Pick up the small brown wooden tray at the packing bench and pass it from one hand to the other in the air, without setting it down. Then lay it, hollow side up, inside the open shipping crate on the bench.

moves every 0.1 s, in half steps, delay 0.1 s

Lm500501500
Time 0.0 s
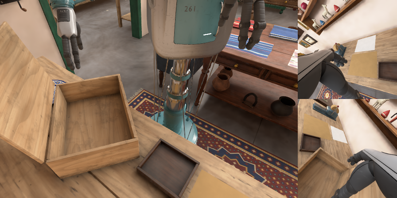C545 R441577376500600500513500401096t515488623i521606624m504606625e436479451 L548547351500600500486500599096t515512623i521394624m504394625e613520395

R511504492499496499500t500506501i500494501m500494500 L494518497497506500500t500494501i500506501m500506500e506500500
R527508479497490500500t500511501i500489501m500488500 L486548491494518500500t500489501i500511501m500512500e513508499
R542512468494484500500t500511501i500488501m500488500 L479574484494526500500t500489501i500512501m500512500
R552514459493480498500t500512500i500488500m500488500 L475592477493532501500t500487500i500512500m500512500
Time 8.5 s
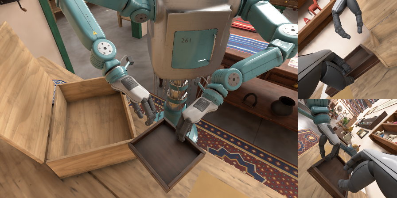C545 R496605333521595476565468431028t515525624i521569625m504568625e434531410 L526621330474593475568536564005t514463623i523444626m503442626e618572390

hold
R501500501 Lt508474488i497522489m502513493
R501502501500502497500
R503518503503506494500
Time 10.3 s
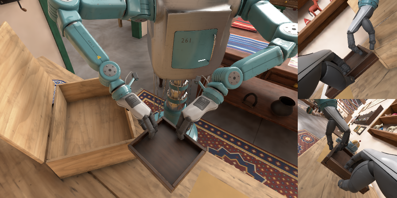C545 R498623334526594478557466425025t515527624i521567625m504567625e428549407 L526621330474593475568536564005t516463623i521444626m506443625e618573390

Rt500504500i500496500m500496500
Ri500496500m500496500
Rt500503500i500496500m500496500
Rt500503500i500496500m500496500
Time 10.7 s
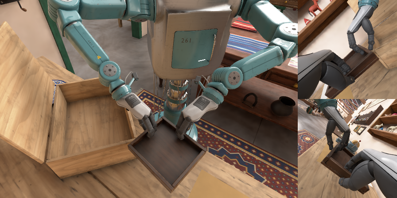C545 R498623334526594478557466425017t515531624i521563625m504562625e428549407 L526621330474593475568536564005t516463623i521444626m506443625e618573390

Rt500503500i500496500m500501500 Lt507474488i499521489m499512493
Rt500504500i500495500m500501500
Rt500504500i500497500
Rt500504500i500500499
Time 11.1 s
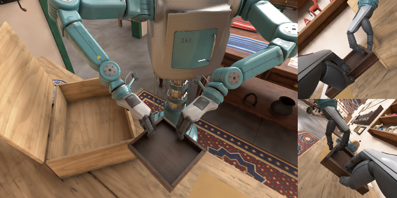C545 R498623334526594478557466425011t515534624i521559626m504562625e428549407 L525621330474593475568536564005t516463623i519444625m505443625e618573390

Rt499500500i500498499
Rt501510497i499490497m500496499
Rt502520492i499482494m500492497
Rt504528486i498477490m500490495
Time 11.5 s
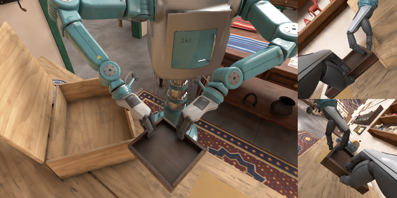C545 R498623334526594478557466425008t515537624i521558626m504561625e429549407 L525621330474593475568536564005t516463623i519444625m505443625e618573390

Rm500491496
Rt503527487i497478490m501491496
hold
hold
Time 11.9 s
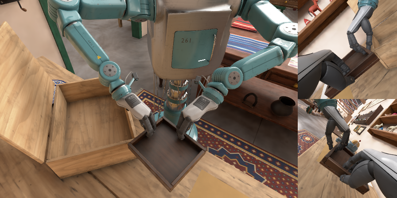C545 R498623334526594478557466425005t516538623i525557626m504559624e429549407 L526621330474593475568536564005t515463623i519444625m505443625e618573390

Rt504527488m500491496 L501500499500500500500t504487496i501511496m500506497
L501498499t499500500i500501500m500501500
L501496499t500501500i500499500m500499500
L500492500t500502500i499499500m500499500
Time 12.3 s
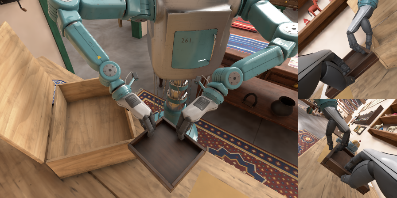C545 R498623334526594478557466425005t514539623i521557626m504560625e429549407 L526621330474593475568536563006t516464624i519443626m505442626e618572390

L501482501i499499499m500498499
R497496503 L501468501t500502499i499498499m500498499
R484490512499504501500 L503448503t500508500i500491500m500491500
R466484525499508501500 L505436509t500511500i501488500m500491500
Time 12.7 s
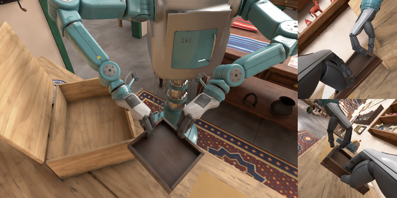C545 R498623334526594478557467425005t514539623i521558626m504560625e429549407 L526618330474593475568536564010t516466624i518441625m505440625e619570390

R448478538499510501500 L524440525t500509501m499491500
R438474548499512501500 L542454541i502495500m499495500
R437472550500514503500 L550470546
R435476548500514503500 L547482543
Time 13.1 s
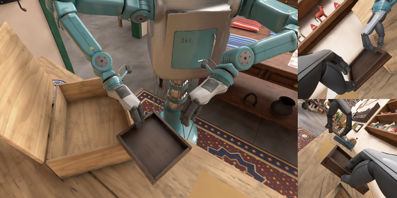C545 R487619341523594476552467421005t514539623i521558626m504560625e423545419 L530606334474593475568536564031t515477624i519430625m504430625e626563391

R431478549500514503500t506526488i498476489m500489495 L540488539
R427480554500514503500 L532488533500502500500
R421482556501516504500 L525490526
R420486558503516503500
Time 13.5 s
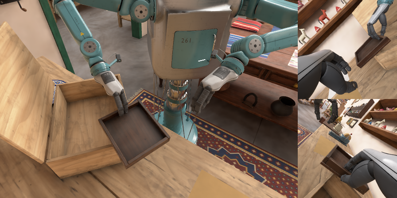C545 R471614353518595474544468416005t515539623i523557626m503560625e420537440 L540602343473593475568537563033t515477624i520430625m504429625e639561395

R417492558501518504500
R415498559501518504500
R417504558501516504500 L500500500
R421510553501514504500
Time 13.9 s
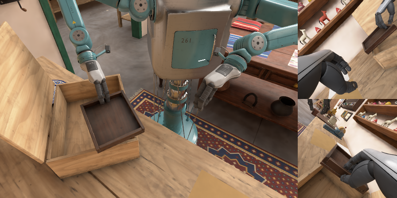C545 R454613366512596473533471410005t515539623i523557626m503560625e421534458 L541602344473593475568537563033t515477624i520430625m504429625e639561395

R430514545501512504500
R445516536501510501500
R463514525501508501500
R481506512
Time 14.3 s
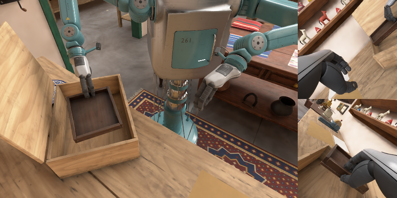C545 R442616374509596473527472408005t515539623i523557626m503560625e422535466 L541602344473593475568536563033t515477624i520430625m504429625e639561395

hold
hold
hold
hold
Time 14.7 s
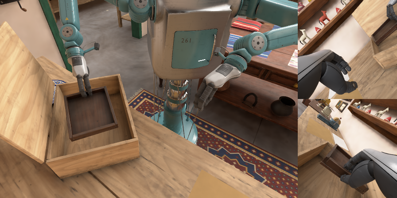C545 R439617375508596474526473407005t515539623i523557626m503560625e423535467 L541602344473593475568536563033t515477624i520430625m504429625e639561395

R500530497500500500500t506526488i496476488m501489494
R500562497504500499500
R500580497504498499500
R499578499504498499500
